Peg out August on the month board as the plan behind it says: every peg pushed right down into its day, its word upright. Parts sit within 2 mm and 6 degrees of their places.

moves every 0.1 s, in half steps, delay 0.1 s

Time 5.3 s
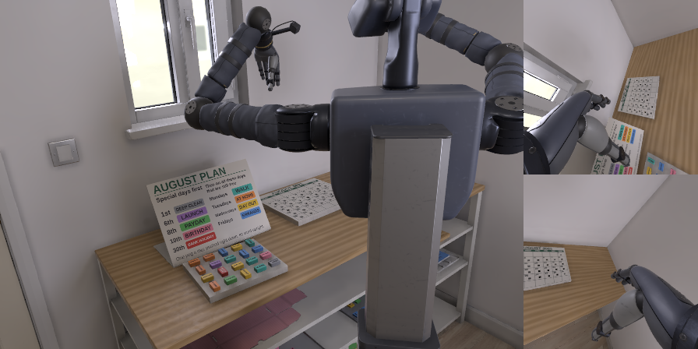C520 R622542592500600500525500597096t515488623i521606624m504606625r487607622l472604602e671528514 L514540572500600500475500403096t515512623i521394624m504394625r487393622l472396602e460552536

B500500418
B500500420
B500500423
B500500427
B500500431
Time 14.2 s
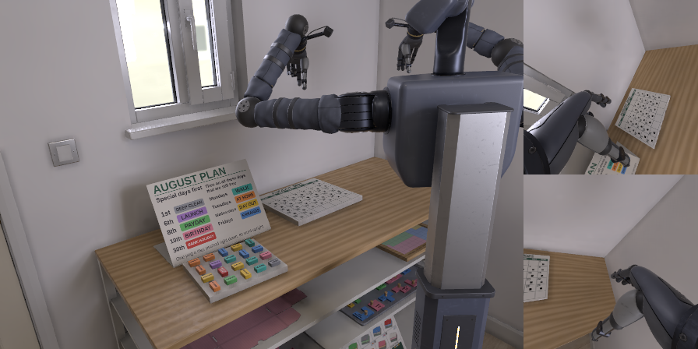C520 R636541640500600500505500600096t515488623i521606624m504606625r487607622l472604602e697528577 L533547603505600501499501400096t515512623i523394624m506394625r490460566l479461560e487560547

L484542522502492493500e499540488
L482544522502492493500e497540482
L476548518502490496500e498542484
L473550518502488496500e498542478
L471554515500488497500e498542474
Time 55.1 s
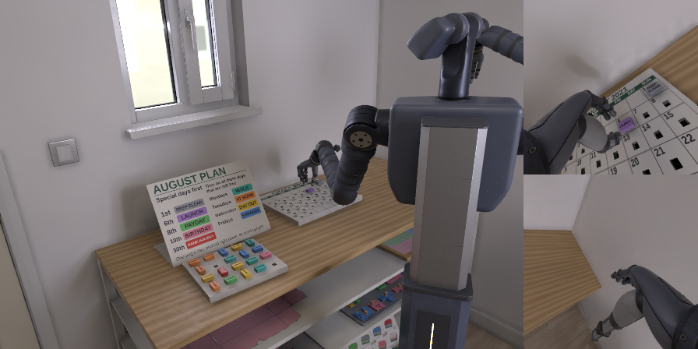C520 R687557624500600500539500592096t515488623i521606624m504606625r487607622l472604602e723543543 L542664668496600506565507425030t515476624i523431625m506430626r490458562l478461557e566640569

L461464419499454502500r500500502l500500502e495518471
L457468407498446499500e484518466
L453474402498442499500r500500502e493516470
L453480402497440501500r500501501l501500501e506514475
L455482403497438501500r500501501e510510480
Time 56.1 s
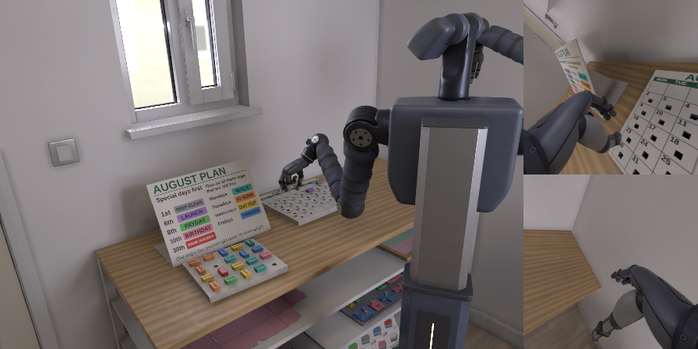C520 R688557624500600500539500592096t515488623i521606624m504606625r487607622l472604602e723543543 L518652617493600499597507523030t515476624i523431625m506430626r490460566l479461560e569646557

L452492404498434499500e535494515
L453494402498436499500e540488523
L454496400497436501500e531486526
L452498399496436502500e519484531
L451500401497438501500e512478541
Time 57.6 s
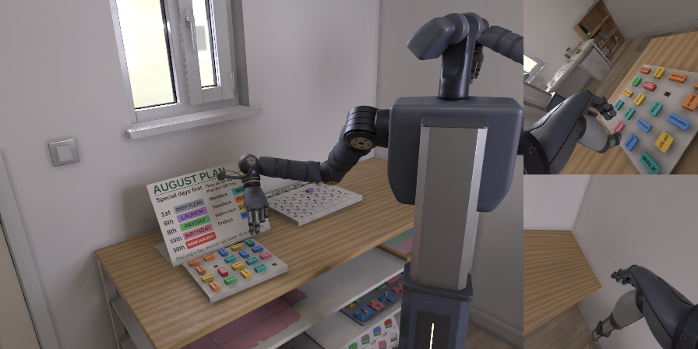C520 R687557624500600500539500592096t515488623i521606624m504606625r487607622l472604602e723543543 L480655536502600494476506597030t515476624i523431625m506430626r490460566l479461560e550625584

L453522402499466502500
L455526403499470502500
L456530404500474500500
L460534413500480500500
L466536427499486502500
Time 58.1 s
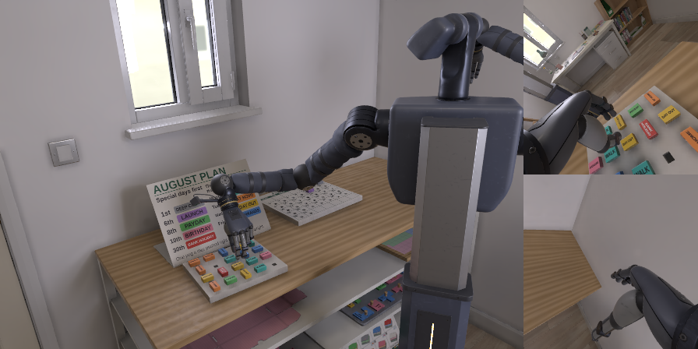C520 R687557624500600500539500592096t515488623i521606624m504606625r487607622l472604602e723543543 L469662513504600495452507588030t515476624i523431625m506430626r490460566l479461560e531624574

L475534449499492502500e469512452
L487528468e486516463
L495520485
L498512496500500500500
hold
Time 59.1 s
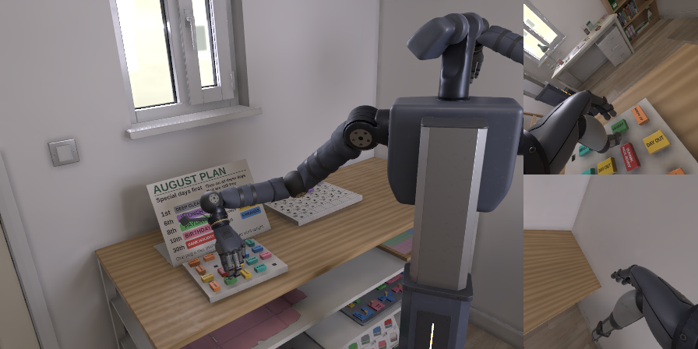C520 R687557624500600500539500592096t515488623i521606624m504606625r487607622l472604602e723543543 L465671502504600495448507585030t515476624i523431625m506430626r490460566l479461560e522626563

L501522498
L500520500t500496500i500503500m500505499
L500514500i500504500
L500508500t500496500i500504500m500505500
Lt500496500i500504500m500504500
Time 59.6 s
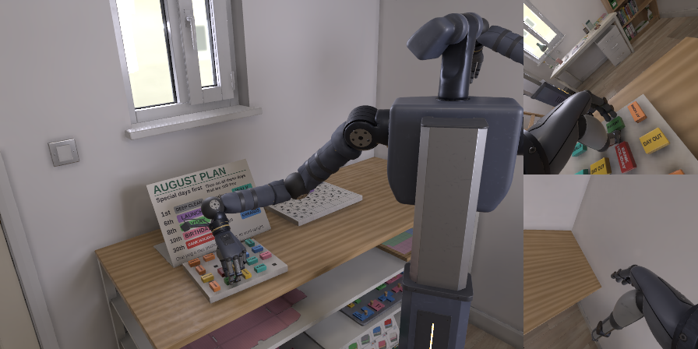C520 R687557624500600500539500592096t515488623i521606624m504606625r487607622l472604602e723543543 L465676502504600494447507585022t515472624i523435625m506435625r490460566l479461560e523627562

hold
Lt500495499i500502499m500502499
Lt502481494i499508497m500508496r500500498l500500498
Lt503472489i498513495m499513494r500500497
L500494500t503475490i498512496m499512495r500500497l501500497
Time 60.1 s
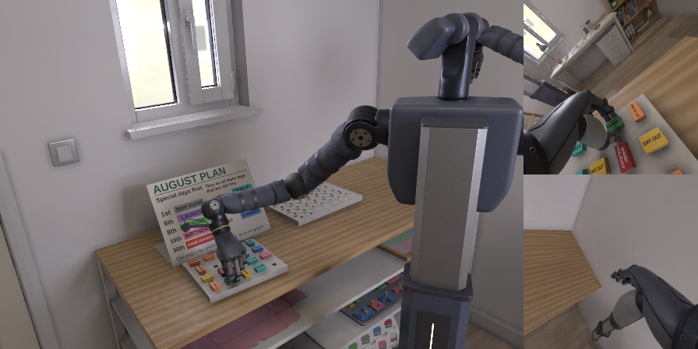C520 R687557624500600500539500592096t515488623i521606624m504606625r487607622l472604602e723543543 L465676502504600494448507585017t515469624i523437625m506437624r490460564l479460558e523627562

L500486500i498513496m499512495r500500497
L501476498t502477491r500500497l501499498
L502470501t502478492i499512496r500500497l500500498
L507460511500504500500t502480493m500510496r500500497l500500498
L515456526500512500500t501481494i499510497l500500498
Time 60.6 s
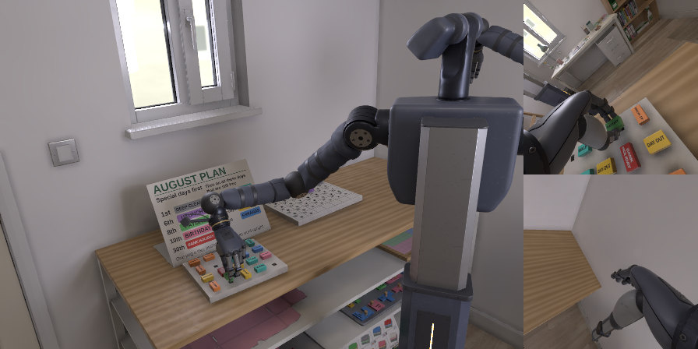C520 R687557624500600500539500592096t515488623i521606624m504606625r487607622l472604602e723543543 L465670503504600495448507585016t515469624i523437625m506438624r490460560l479460555e523626563

L525456546498522499500t501483494i499509497m500509497r500499497l500499498
L535460564498530499500t501484495m500508497l500499498
L542466580500538500500i499508498l500499498
L546470592500542500500t501485495r499499499
L548476596500544500500l500499499
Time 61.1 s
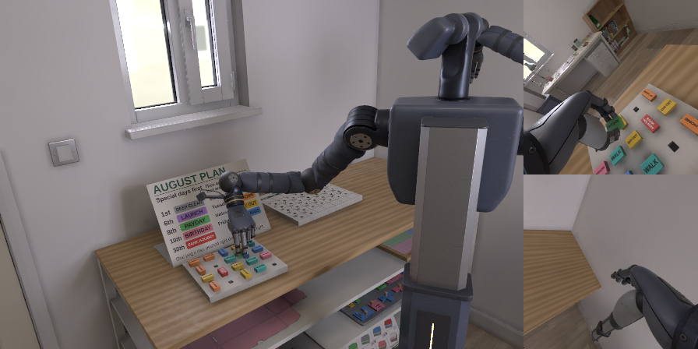C520 R687557624500600500539500592096t515488623i521606624m504606625r487607622l472604602e723543543 L475658522501600493476507597017t515469624i523437625m506437625r490459557l478459551e543628577

L548480596500546500500r500498499
L547484598501546498500
L545484597501544498500
L545486597500544500500
L545488597500544500500
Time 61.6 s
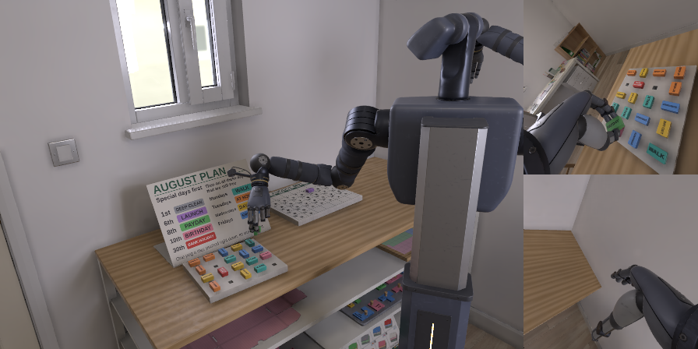C520 R687557624500600500539500592096t515488623i521606624m504606625r487607622l472604602e723543543 L487654548498600493518507598017t515469624i523437625m506437625r490457556l478458551e571628584

L545490597501544498500
L545490597501544498500
L546490600500546500500e574498483
L544492599502546501500e555520461
L544494599502546501500e531538446
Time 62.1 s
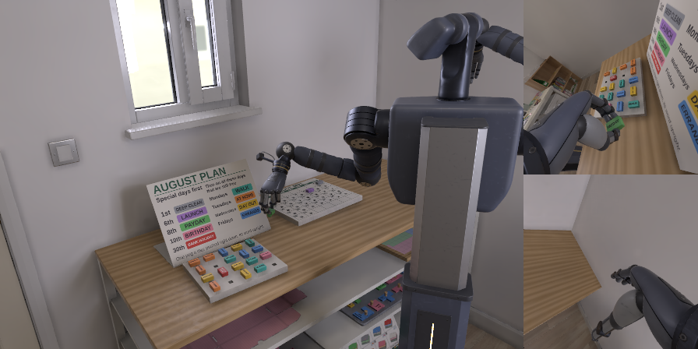C520 R688557624500600500539500592096t515488623i521606624m504606625r487607622l472604602e723543543 L500651576496600494557507582017t515469624i523437625m506437625r490457556l478458551e592628580

L545496597501546498500e512542444
L545500597501544498500e496540446
L545500597501544498500e482538453
L547502598501546498500e471536460
L545502597501546498500t501486496i499507498m499507498e461530468
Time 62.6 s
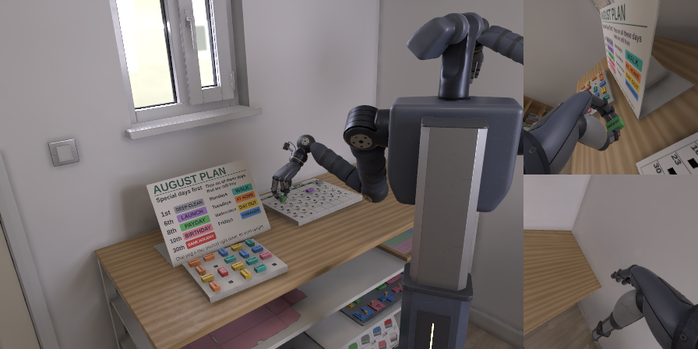C520 R687557624500600500539500592096t515488623i521606624m504606625r487607622l472604602e723543543 L511650600494600496584507554017t515469624i523437625m506437625r490457556l478458551e592637569

L545504597501546498500e457522478
L545506597501546498500e473510495
L548508596501546498500m500507497e493498507
L551506596503546499500
L549508595502546501500t501486496
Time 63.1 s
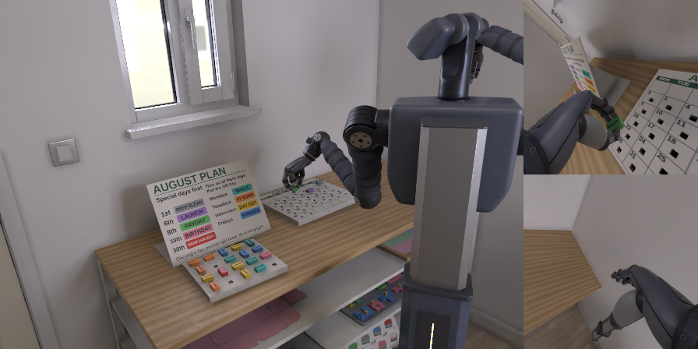C520 R687557624500600500539500592096t515488623i521606624m504606625r487607622l472604602e723543543 L526652629493600499599507509017t515470624i523437625m506438625r490457556l478458551e585640566

L549510595500546500500
L549512595501544498500
L552512594503544499500e484490521
L553514592503546499500e456498517
L553516592503546499500e438496520
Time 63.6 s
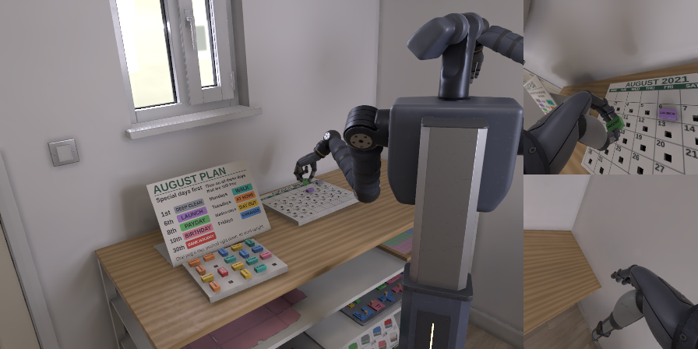C520 R688557624500600500539500592096t515488623i521606624m504606625r487607622l472604602e723543543 L541655655493600502594507467017t515470624i523437625m506438625r490457556l478458551e582638571

L554518591503544499500t501487496i499506498m500506498e434490527
L556520587501544498500e440482531
L557524586501544498500e466474535
L556526584501544498500
L552528575501540498500
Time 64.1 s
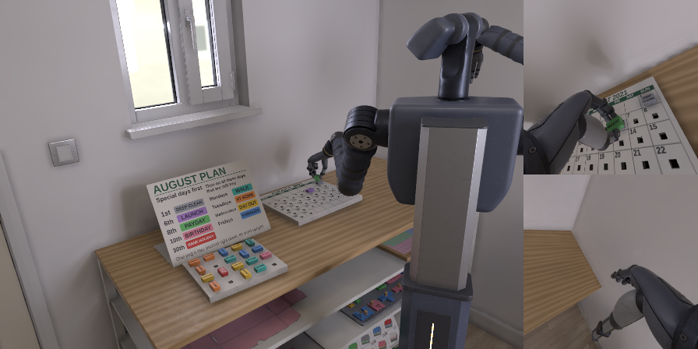C520 R687556624500600500539500592096t515488623i521606624m504606625r487607622l472604602e723543543 L556660676494600504575507435017t515470624i523437625m506438625r490457556l478458551e572634578

L545528564502532497500
L531524545504522498500
L518518528503514499500
L506514513501508498500
L499508506
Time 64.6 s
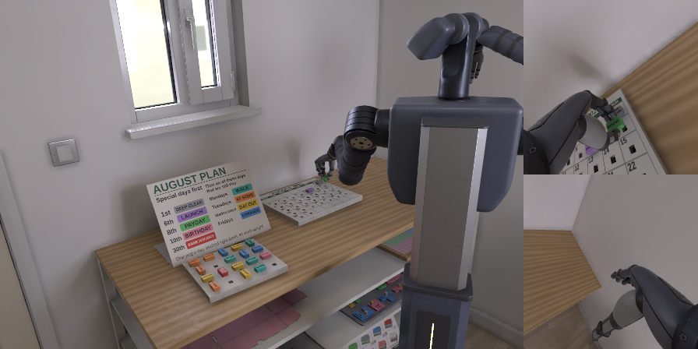C520 R687557624500600500539500592096t515488623i521606624m504606625r487607622l472604602e723543543 L566667689496600505558507419017t515470624i523437625m506438625r490457556l478458551e574626586

L496506500
hold
L498500499
hold
L500500500
L498508499
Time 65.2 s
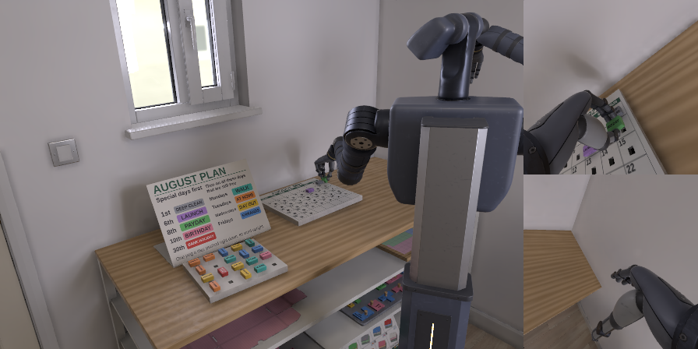C520 R687557624500600500539500592096t515488623i521606624m504606625r487607622l472604602e723543543 L566668689497600505558506419017t515470624i523437625m506438625r490457556l478458551e573626586

L498516496502502501500
L498518496
L498516499
L500514500
L500512500
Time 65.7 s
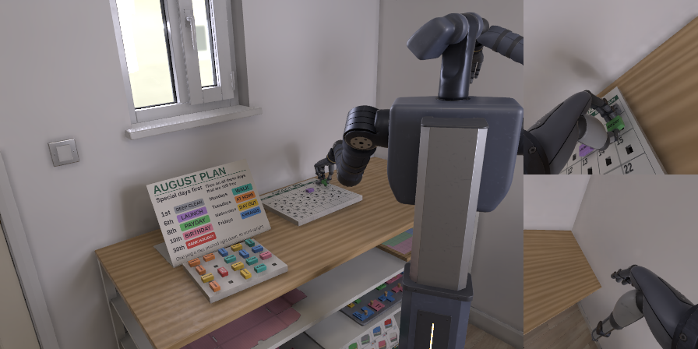C520 R687557624500600500539500592096t515488623i521606624m504606625r487607622l472604602e723543543 L565672689496600506557507418017t515470624i523437625m506438625r490457556l478458551e573627585

hold
L500502500
hold
hold
L500504500
L500510500
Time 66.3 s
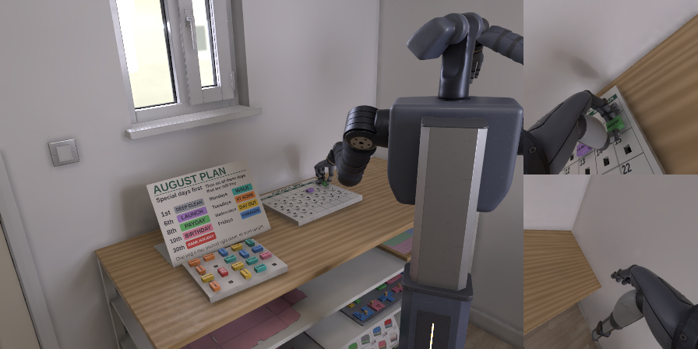C520 R687557624500600500539500592096t515488623i521606624m504606625r487607622l472604602e723543543 L566673689496600506557507418017t515470624i523437625m506438625r490457556l478458551e573627585

L500512500
L500510500
L500508500
Lt500490498i500505499m500505498
Lt500497499i500502499m500502499
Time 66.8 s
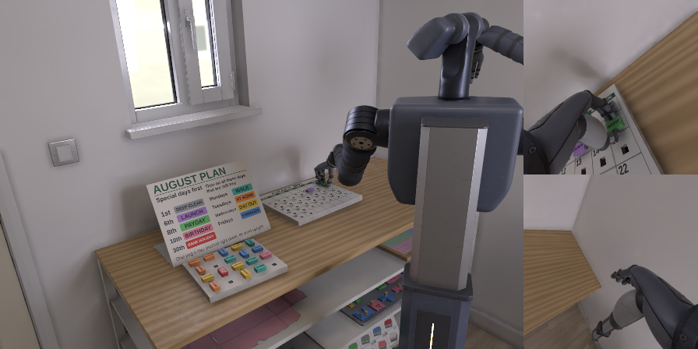C520 R688557624500600500539500592096t515488623i521606624m504606625r487607622l472604602e723543543 L566676689496600506557507418017t515470624i523437625m507437625r490457556l478458551e573627585

L498500499t500501500i500499500m500499500
L498492499t500502500i500498500m500498500
L500484500t500503500i500497500m500497500
L500474500t500504500i500496500m500496500
L499464497t500502500m500495500r500501502l500501501
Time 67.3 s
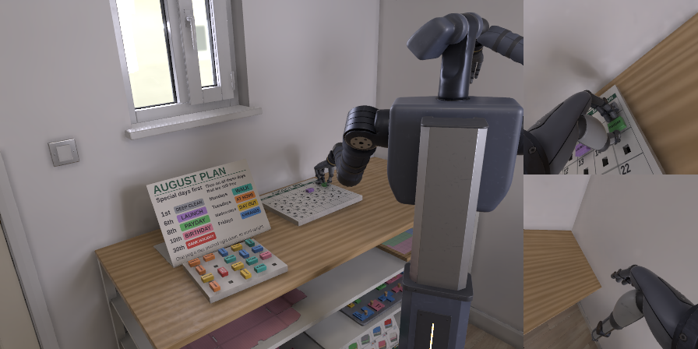C520 R687557624500600500539500592096t515488623i521606624m504606625r487607622l472604602e723543543 L565674689496600506557507418024t515473624i524434625m507435625r490457556l478458551e573627585

L496462488500502500500t500502500i500498500r500502504l500502504
L490466475498506499500i500499500r500501503l501503504
L481474455497512501500i500499500r500501506l501501505
L471478437500516500500
L466486422500524500500r500500503l500500503
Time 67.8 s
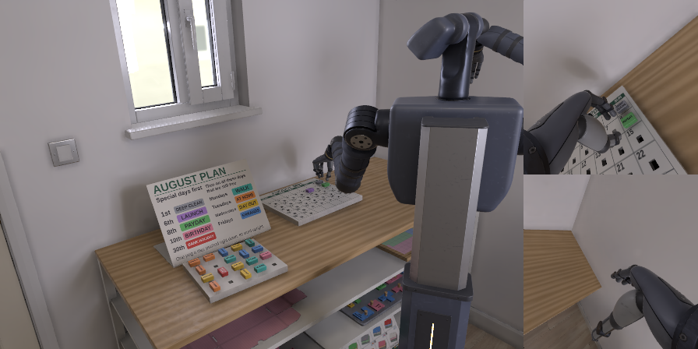C520 R688557624500600500539500592096t515488623i521606624m504606625r487607622l472604602e723543543 L561664680497600506551507414030t515476624i524431625m507430625r490459563l479460557e568635577

L464492414500532500500r500500502
L463498413500536500500r500500502l500500502
L462500417498536499500
L463500416498536499500r500501501e427520421
L463500413498536499500
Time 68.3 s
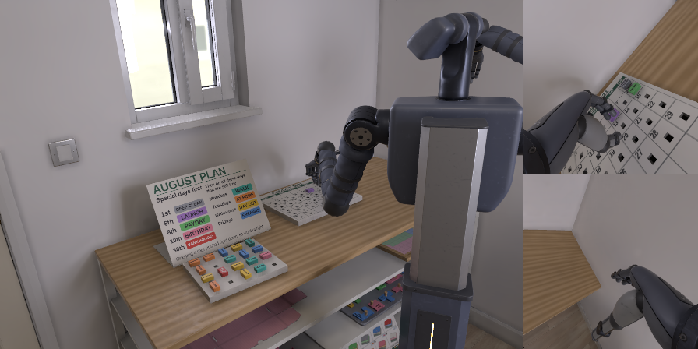C520 R687557624500600500539500592096t515488623i521606624m504606625r487607622l472604602e723543543 L553663659498600507524507403030t515476624i524431625m507430625r490459565l478461559e556644559

L460502409498532499500
L459500408498526499500
L460500406500516500500
L461500407
L461502407498490499500
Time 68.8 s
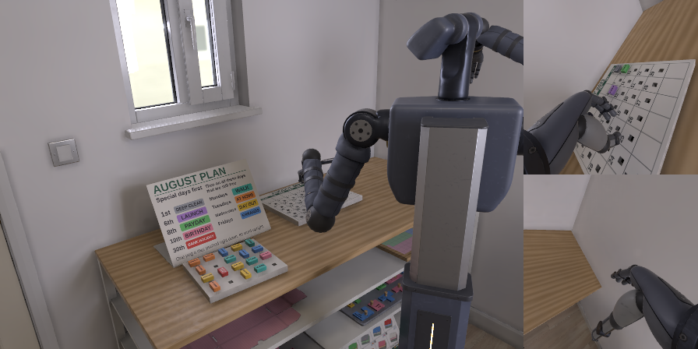C520 R687557624500600500539500592096t515488623i521606624m504606625r487607622l472604602e723543543 L541663632499600508502508400030t515476624i524431625m507430625r490460566l478461559e538646530

L463502413498480499500
L469502429498474499500
L477500450498474499500
L486502470498480499500
L493502484499488502500e502498482
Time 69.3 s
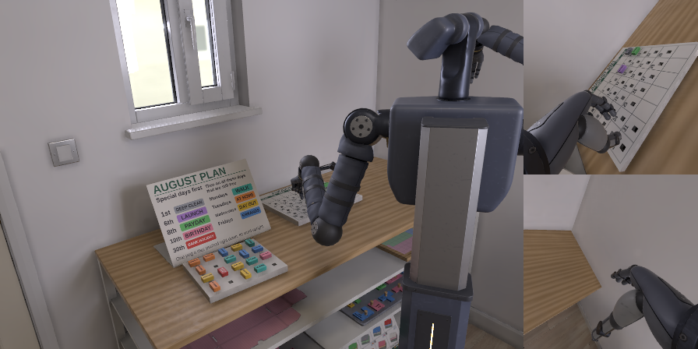C520 R688557624500600500539500592096t515488623i521606624m504606625r487607622l472604602e723543543 L534663615499600507522507403030t515476624i524431625m507430625r490460566l478461559e542647514

L497500493499494502500e494496491
L499500497500498500500e497498498
hold
hold
L500500500
B500500506
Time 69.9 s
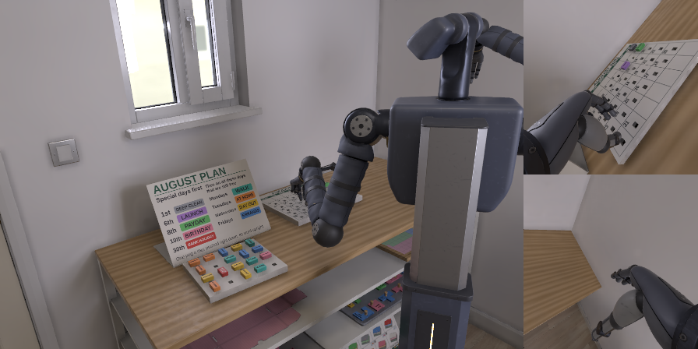C520 R687557624500600500539500592096t515488623i521606624m504606625r487607622l472604602e723543543 L534663614498600507524507403030t515476624i524431625m507430625r490460566l478461559e542646513

B500500517
B500500531
R494500501 B500500543
L496500499 B500500553
B500500561
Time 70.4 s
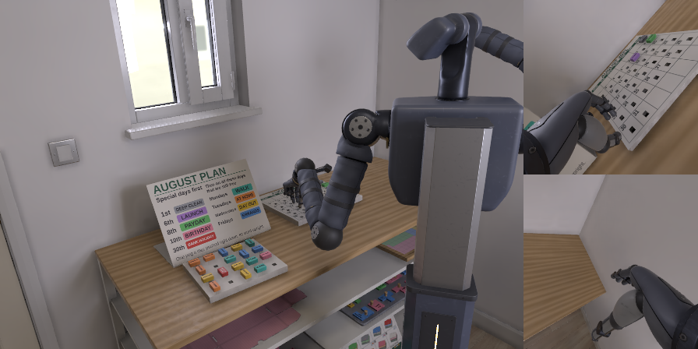C520 R673557631500600500529500596096t515488623i521606624m504606625r487607622l472604602e715543556 L521663605498600507534507406030t515476624i524431625m507430625r490460566l478461559e539646503

R497500500 L498500499 B500500568
B500500573
L499500499 B500500576
B500500577
B500500576
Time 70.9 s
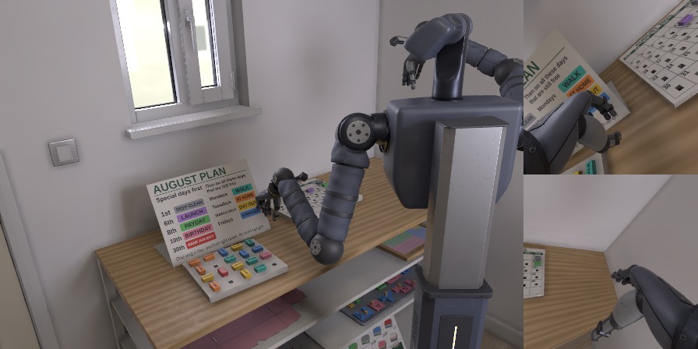C520 R633557641500600500503500600096t515488623i521606624m504606625r487607622l472604602e692543581 L493663576496600506558507419030t515476624i524431625m507430625r490460566l478461559e537646482

B500500572
B500500567
B500500560
B500500551
L503500501 B500500540
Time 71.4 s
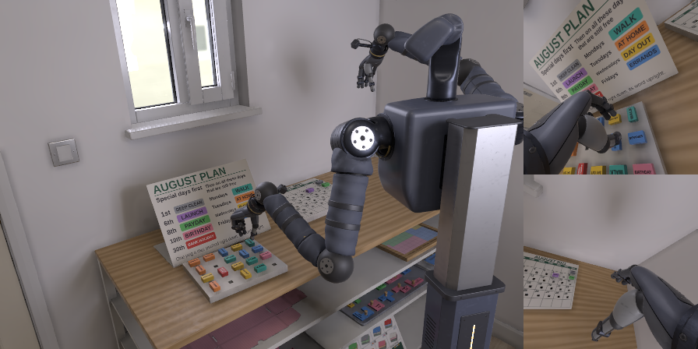C520 R593557640500600500477500597096t515488623i521606624m504606625r487607622l472604602e668543597 L475663542495600505576507436030t515476624i524431625m507430625r490460566l478461559e541646463

R504500500 B500500529
B500500517
R507500502 L503498503
R504500501
hold
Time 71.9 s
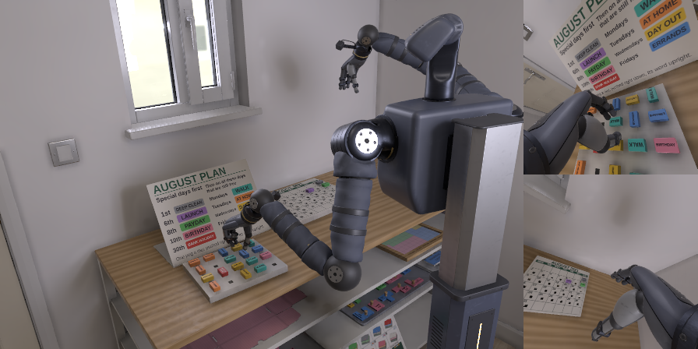C520 R583557638500600500470500595096t515488623i521606624m504606625r487607622l472604602e662543600 L471663532494600504581507442030t515476624i524431625m507430625r490460566l478461559e543646459

L500500500
hold
hold
hold
hold
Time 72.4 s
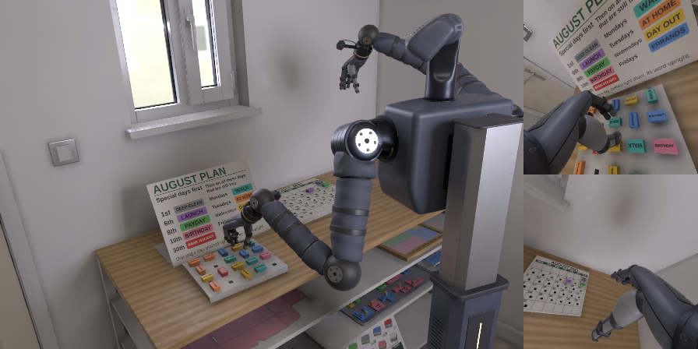C520 R583557638500600500470500595096t515488623i521606624m504606625r487607622l472604602e662543599 L471663532494600504581507442030t515476624i524431625m507430625r490460566l478461559e543646459

L511500503500506500500
L525502507500514500500
L545506509500524500500
L562508509500534500500
L568514510500538500500
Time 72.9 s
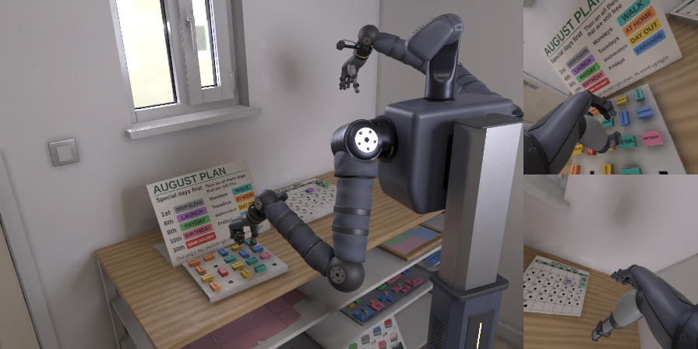C520 R583557638500600500470500595096t515488623i521606624m504606625r487607622l472604602e662543599 L479664533495600505572507431030t515476624i524431625m507430625r490460566l478461559e544645456

L566518508500536500500
L552522504500526500500
L532520502502516499500
L515516501501508497500
L504510501e489492487
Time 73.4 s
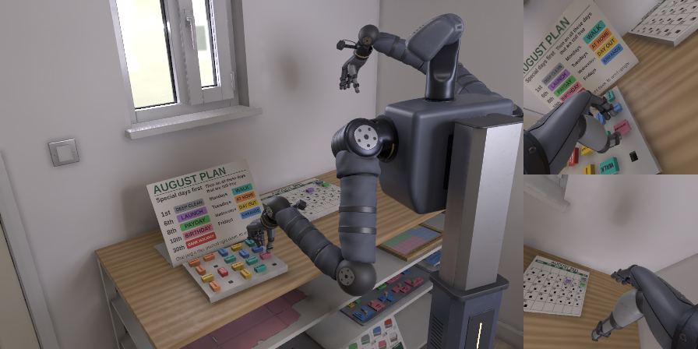C520 R583557638500600500470500595096t515488623i521606624m504606625r487607622l472604602e662543599 L492669535496600506553507415030t515476624i524431625m507430625r490460566l478461559e549641447

hold
L500502500
L500500500500500500500
hold
L500500500
L498510501
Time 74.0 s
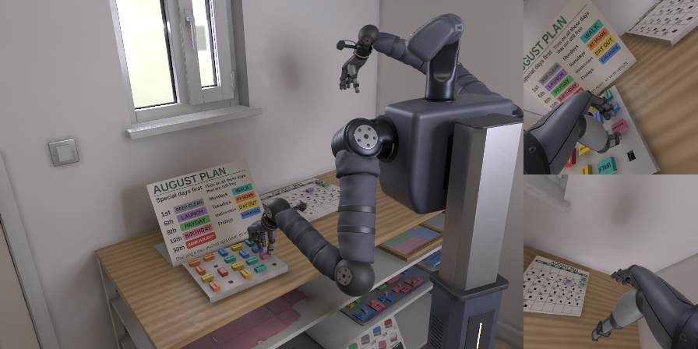C520 R583557638500600500470500595096t515488623i521606624m504606625r487607622l472604602e662543599 L492670535496600506553507415030t515476624i524431625m507430625r490460566l478461559e547640445

L499522503
L499524503
L500520500t500497500i500503500m500504500
L500514500t500496500i500504500m500505500
L502508499i500504500m500505500
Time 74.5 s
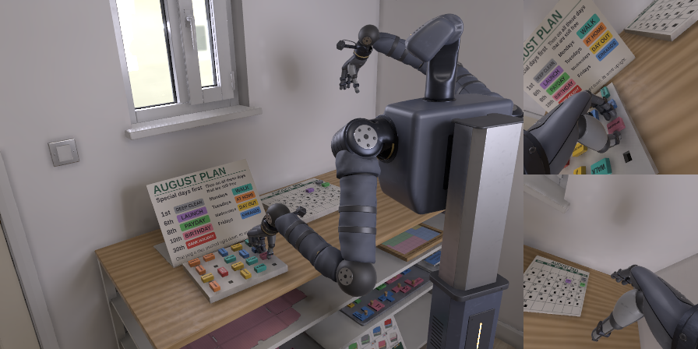C520 R583557638500600500470500595096t515488623i521606624m504606625r487607622l472604602e662543599 L492675535497600506553507415027t515474624i524433625m507432625r490460566l478461559e548641446

L500502500t500497500i500504500m500504500
Lt500497500i500503500
L500500500t500497500
Lt501489497i499505498m499506497r500500499l501500499
Lt502478492i498510496m499511495r500500497l501500497
L500494500t503475491i498512496m499512495
